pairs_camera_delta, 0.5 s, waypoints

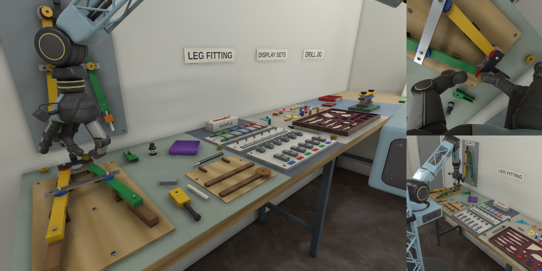R -324 56 582, 1 94 34, -94 -11 33, 26, tips 0 -26 158, 30 124 157, 0 24 160, -30 123 159. Camera 297, -4 -95 -33

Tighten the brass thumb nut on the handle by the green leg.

position x=-11 y=-4 z=+14 rotation rx=-1.7 ry=-48.7 rz=-16.8 thumb thumb_x=+0 thumb_y=+0 thumb_z=-1 middle middle_x=+0 middle_y=+0 middle_z=+0 ring ring_x=+0 ring_y=+2 ring_z=-2
